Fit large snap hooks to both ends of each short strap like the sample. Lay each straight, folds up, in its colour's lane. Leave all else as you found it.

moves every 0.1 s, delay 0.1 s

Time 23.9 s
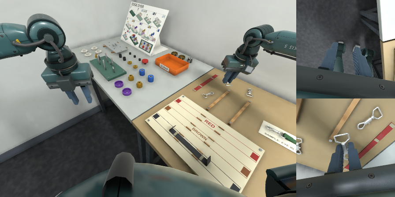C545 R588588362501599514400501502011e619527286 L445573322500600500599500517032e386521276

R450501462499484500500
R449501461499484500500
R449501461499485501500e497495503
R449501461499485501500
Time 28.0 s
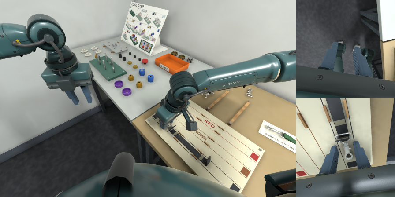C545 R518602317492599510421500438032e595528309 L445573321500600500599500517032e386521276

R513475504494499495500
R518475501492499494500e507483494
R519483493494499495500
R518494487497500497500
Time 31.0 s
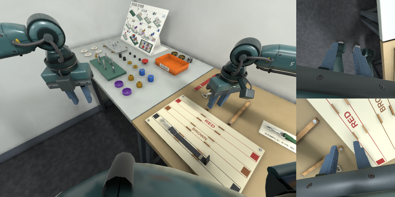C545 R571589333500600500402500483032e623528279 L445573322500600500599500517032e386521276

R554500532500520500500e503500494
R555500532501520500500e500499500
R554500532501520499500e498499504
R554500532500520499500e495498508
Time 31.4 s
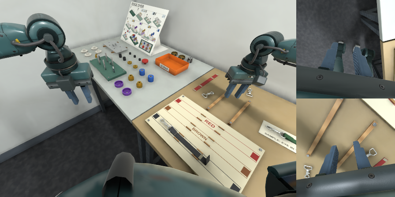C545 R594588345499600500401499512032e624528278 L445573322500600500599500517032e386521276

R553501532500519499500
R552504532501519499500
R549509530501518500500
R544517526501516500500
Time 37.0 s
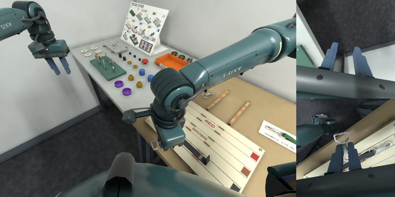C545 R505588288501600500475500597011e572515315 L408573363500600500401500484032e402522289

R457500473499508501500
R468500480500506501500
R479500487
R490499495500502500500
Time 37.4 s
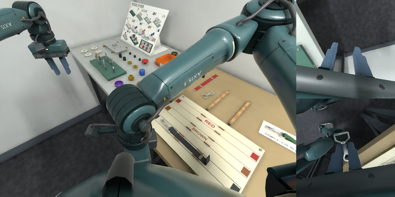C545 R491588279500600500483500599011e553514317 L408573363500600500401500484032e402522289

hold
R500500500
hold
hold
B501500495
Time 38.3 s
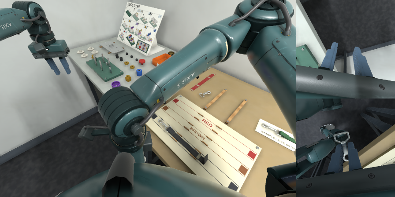C545 R491588279500600500484500599011e553514317 L408573363500600500401500484032e403522290

B506501450
B507500442
B508500435
B509500430
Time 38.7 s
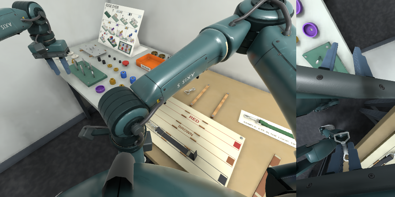C545 R491588279500600500484500599011e554514316 L408573363500600500401500484032e403522292

B510500425
B510501420
B510501417
B510500415
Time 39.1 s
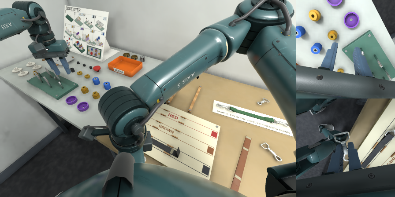C545 R491588279500600500484500599011e555514316 L408573363500600500401500484032e404522292

B511500415
B511500415
B511501417
B510500420
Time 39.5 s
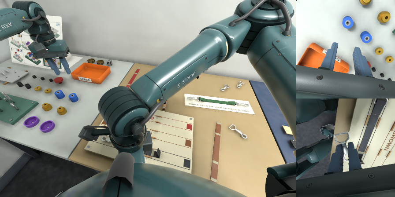C545 R491588279500600500484500599011e555514316 L408574363500600500401500484032e404522292

B509500423
B509500428
B508501434
B508501441
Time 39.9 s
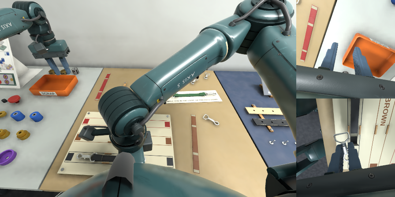C545 R490588279500600500484500599011e554514316 L408573363500600500401500484032e403522292

B506500448
B506500456
B504500464
B503501474
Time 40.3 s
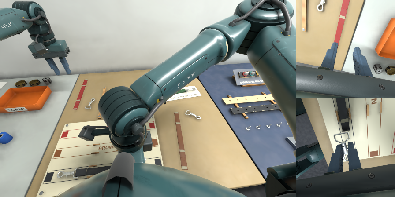C545 R490588279500600500484500599011e553514317 L408573363500600500401500484032e402522290

B502500484
B501500493
hold
hold
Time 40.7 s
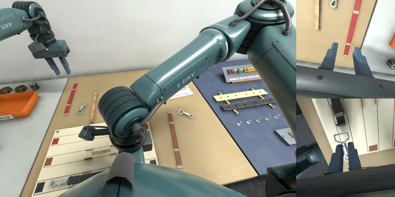C545 R491588279500600500484500599011e552514317 L408573363500600500401500484032e402522289

hold
hold
R497502499 L499506499
R494505499500499500500 L498513498
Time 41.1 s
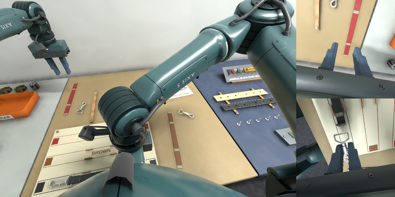C545 R490588279500600500484500599011e551514317 L408574363500600500401500484032e401522289

R492507499 L496525497500499500500
R492507498500499500500 L494534497
R492507498500499501500 L494538496500499500500
R492506499500499501500 L494537496
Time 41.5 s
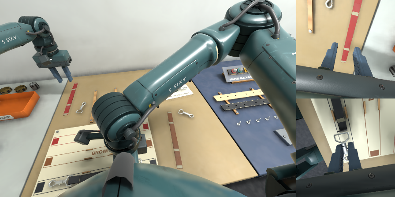C545 R487591278500600500483500598011e548516317 L406587362500600500401500483032e399528288

R495504499 L496529497500499500500
L497519498
L499508499
hold
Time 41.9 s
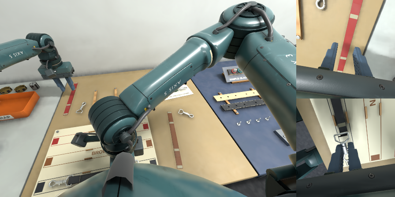C545 R486592278500600500482500598011e546517317 L405596361500600500402500482032e397532287

L500500500
hold
L499501500
R501502500 L499504500
R501506501 L498509500
R501509501 L498516500500499500500
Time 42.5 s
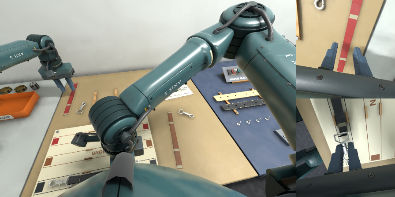C545 R486593278500600500482500598011e546518318 L405597361500600500402500482032e397533287

R501511501 L497520499
R503513501 L498520499500499500500
R505515501 L498516500
R506515501 L500511500
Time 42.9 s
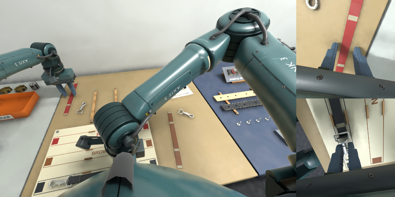C545 R487597278500600500482500598011e547521318 L404604361500600500402500481032e398537287

R506515501 L500506500
R505511501
R502507501
R500503500
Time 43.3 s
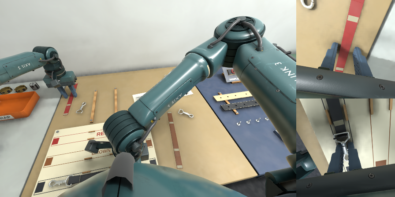C545 R489603279499600500482500598011e547523319 L403606361500600500402500481032e398537287

R500503500 L501503500
hold
hold
R500503500500500500521 L501502500500500500468
R500502500 L501501500
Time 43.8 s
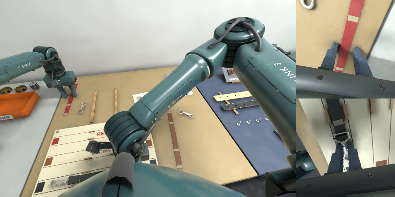C545 R489603279500600500482500598011e547523319 L403606361500600500402500481029e398537288

R500496499 L500501500
R500489494
R497479490
R494475485500501500500
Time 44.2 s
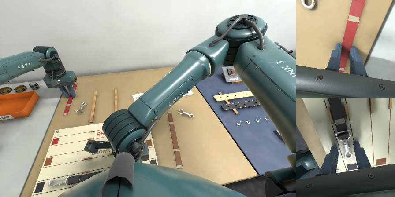C545 R488598277500600500482500598032e547521318 L403606361500600500402500481018e398537287

R487480484
R481489488
R480499493
R482506496
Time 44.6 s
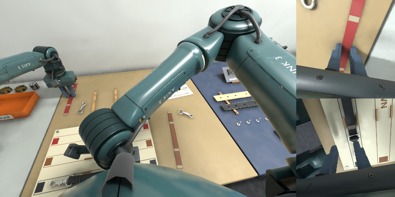C545 R482593272500600500483500599032e539518316 L404606361500600500402500481018e398537287

R485510497
R487510498
R491512499
R493513499e491505498
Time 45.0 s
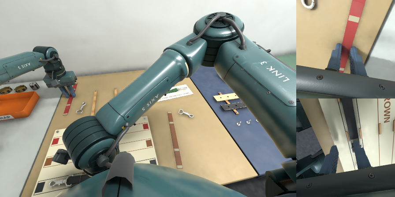C545 R477597271500600500483500599032e533521315 L404606361500600500402500481018e398537287

R497514499e494505499
R499513500e497505500
R500510500
R500508500
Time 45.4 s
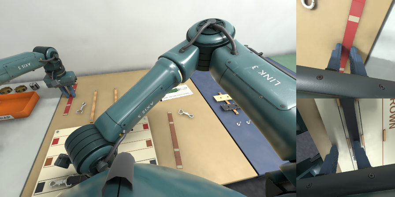C545 R476602271500600500483500599032e531523315 L403606361500600500402500481018e398537287

hold
hold
R501503500 L500496500
R501497501 L501489500500501500500
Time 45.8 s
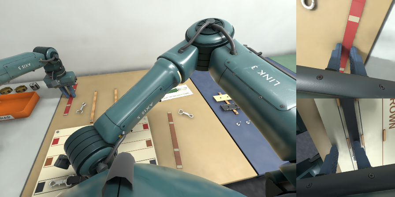C545 R476602271500600501483499599032e531523315 L404606361500600500402500481018e398537287

R504487504498501500500 L505477499501504500500
R508476507499502500500 L511468497502509500500
R516472514500505500500 L522466492503517500500
R523474522500507500500 L534470488504526500500
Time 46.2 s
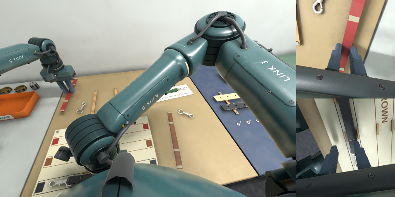C545 R479594274500600500486500599032e538518316 L409594359500600503400500494018e394531285

R532481531500510500500 L546479484505535499500
R538489536500512500500 L554487482506540498500
R541495539500513500500 L558494479506543497500
R541499540500513500500 L560498478506545496500e499498499
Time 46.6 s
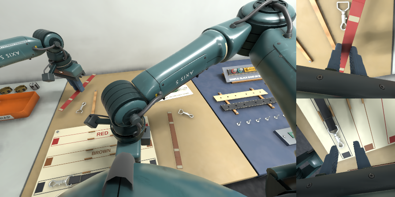C545 R494588288499600500503500600032e561516317 L429588352505599510412500547018e390528281

R542500540500512499500 L561503478505545495500
R542500540500512499500 L560505479504544494500
R542500540500513500500e551500482 L555510479503540493500
R542500541500513500500e547502480 L547513482502535494500
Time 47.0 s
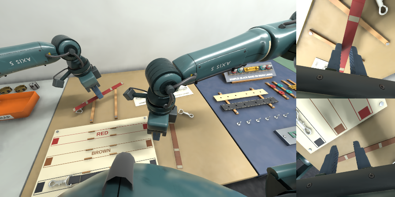C545 R512588304499600500521501598032e585517312 L454589343519598509456500590018e392530283

R542500540500513499500 L534513486502525496500
R542502540500513499500 L521510492501516497500
R540506538501512500500 L510506496500508498500
R537512536501512500500 L503503499
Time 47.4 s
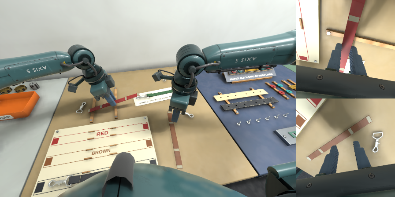C545 R529589321499600500538501592032e601520303 L464594339525597505482500598018e395533286

R532518531500510499500
R526521526500508499500
R518519518501506500500
R511514511501504500500e503503498
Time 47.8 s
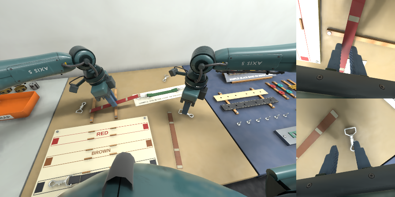C545 R540597331500600499549501587032e606525300 L464594339526597504482500598018e396534286

R505507505
hold
hold
hold
R500505500 L500505500
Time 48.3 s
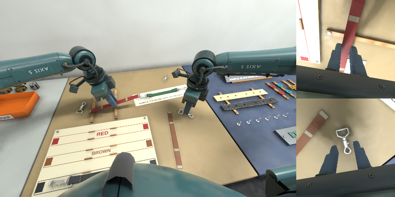C545 R542599333500600500551500586032e606525300 L464594339526597504482500598018e395534286

R500510499500499500500 L499511500500499500500
R500516499 L497516500
R499517499 L494516499
R500514500 L492512498
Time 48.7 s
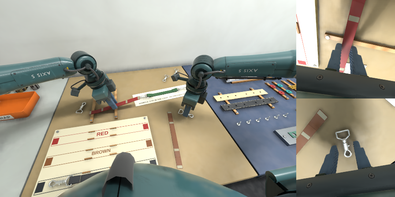C545 R542604332500600500550500587032e606527301 L463600339525597505481500598018e395536285

R500508500 L491507498
R500503500 L492503499
L494500499
L498494500
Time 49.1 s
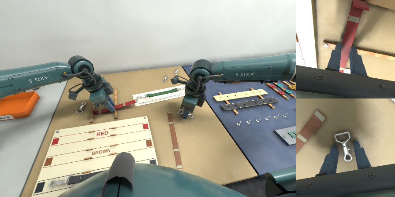C545 R542606332500600500550500587032e605528301 L460601338526596505481500598018e393537284

L499488500500500502500
L494486499499500507500
L487489498498500511500
L479496496497500515500
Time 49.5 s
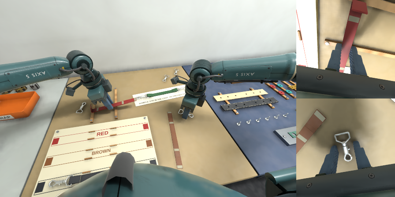C545 R542606332500600500550500587032e605528301 L458597338518598504481500598018e394533285

L474499495496500518500
L472500495496500519500
L472500495496500519500
L473500496497500518500
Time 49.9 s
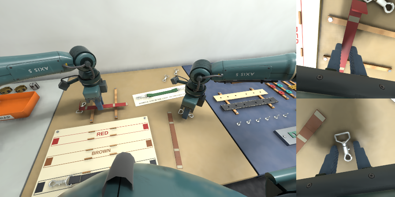C545 R542606332500600500550500587032e605528301 L447596336492600498481500598018e397529287

L476501496497500516500
L485507498498500511500
L495513499499500506500
L503514501499500503500
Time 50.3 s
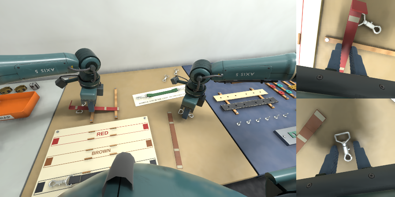C545 R542606332500600500550500587032e605528301 L440599334475597495481500598018e399528288

L507511501
L509506502
L509503501
L506498501
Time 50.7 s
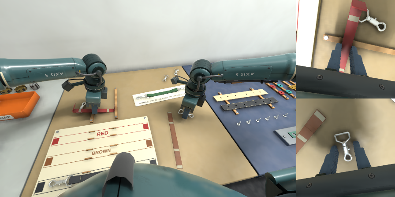C545 R542606332500600500550500587032e605528301 L443602335474596495481500598018e403530290

L502493499
L502488495501500496500e491492494
L503487488502500493500e484490489
L508491477502500489500
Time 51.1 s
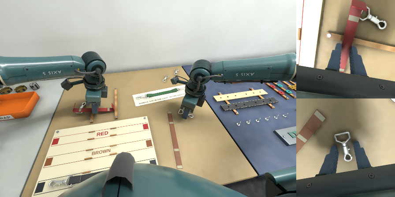C545 R542606332500600500550500587032e605528301 L444598333478598496481500598018e399527288

L515498467502500485500
L521501462502500485500
L523502460502500488500
L523504462501500493500
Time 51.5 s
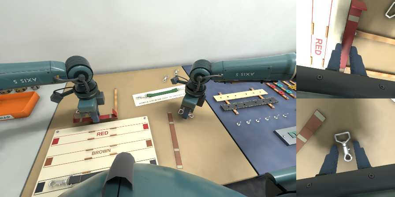C545 R542606332500600500550500587032e605528301 L451598318497600500481500598018e390529281

L520506468
L513508480
L506508491
L502506497
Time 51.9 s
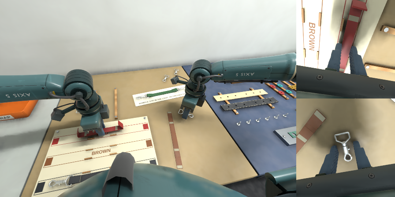C545 R542606332500600500550500587032e605528301 L457600308500600500481500598018e389530281

hold
hold
hold
R500501500500500500468 L499501501
L499503501
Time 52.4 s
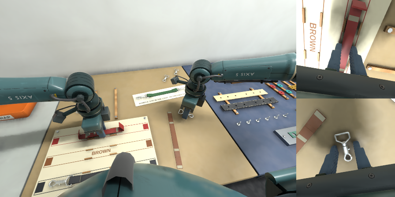C545 R542606332500600500550500587030e605528301 L457601308500600500481500598018e390531281

L499505501
R500501500 L500506500
L500506500
L500505500
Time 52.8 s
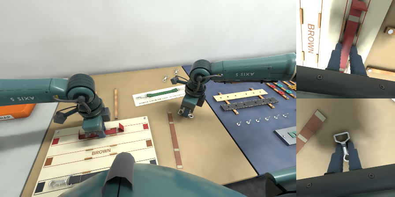C545 R542606332500600500550500587011e605528301 L457603308499600500481500598018e390532281

L500504500
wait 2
R500496500 L500504500500500499514
R500491500 L500503500
R496481500500499500500 L500499501
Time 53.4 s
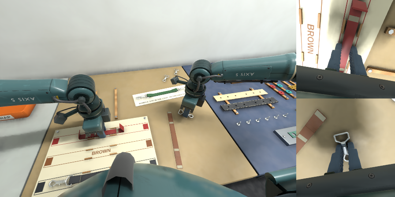C545 R542605332500600500550500587011e606527301 L457603308500600500481500598026e389532281

R491474498500497500500 L499493503500501500500
R482469494500494500500 L497482504500505500500
R474469490500491500500e485483509 L493474507500511500500
R463475487500488500500e475484516 L486472514500522500500e494484492
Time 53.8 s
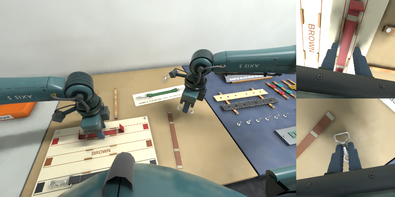C545 R536594331500600500545500590011e603522302 L456598309500600500486500599032e388529280

R455484485500486500500e467488520 L479475521500533500500e493486491
R449492482500484500500e460492523 L472481528500543500500e492492490
R446497482500483500500e455495522 L469489531500549500500e492498493
R445499481499482500500e451498521 L467495533500552500500
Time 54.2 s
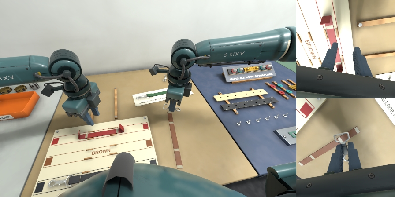C545 R518588324501600500525499597011e587518311 L447589319500600500535500594032e385525276

R446501481499482501500e450499517 L467499533500553500500
R446502481500483501500 L467505532500553500500
R447503482500483501500 L469511531500551500500
R452506484500485500500 L472518528500546500500
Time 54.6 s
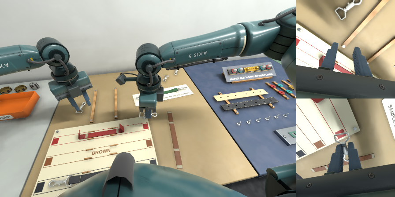C545 R495588317500600500500500600011e565518317 L433589332500600499589500545032e385528276

R459508486500487501500 L476522524501540500500
R471508490500490501500 L483520518501529500500
R481506494500494501500 L489514512501519501500
R491503498500497500500 L495507505501509501500
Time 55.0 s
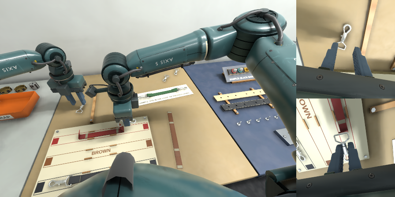C545 R480591311500600500482500598011e552521319 L424597341501600500600499497032e387532278

R497501499 L498503501
L500500500500500500500
hold
hold
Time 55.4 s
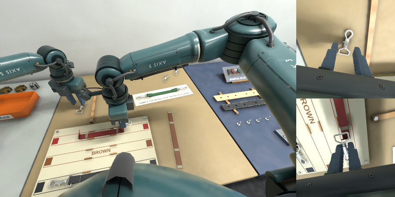C545 R478592311500600500481500598011e551521319 L423598342500600500600500492032e387532278

R502502501500501500500 L501505500
R504503502 L501511501
R506506503500502500500 L501517501
R506508504500502500500 L501518500
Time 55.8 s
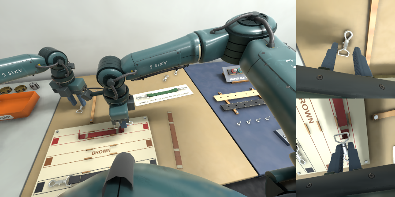C545 R479592312500600500482500598011e552521319 L424601342500600500600500492032e387534278

R505510503500502500500 L500514500
R504511501 L500508500
R505512501
R506514501 L500502500
